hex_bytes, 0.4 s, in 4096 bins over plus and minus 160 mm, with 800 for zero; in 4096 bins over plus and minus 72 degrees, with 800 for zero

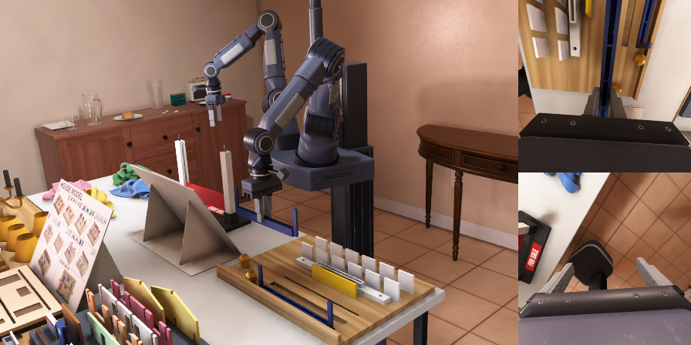R -219 440 2258, 0 100 0, 19 0 98, 110. L -24 559 1390, 0 100 -1, -77 -1 -63, 17. Base. Camera 737, -2 29 96, 100 7 0

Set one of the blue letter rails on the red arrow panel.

8008008008008008000003A56EB63F7FD8077F0FF9800800800
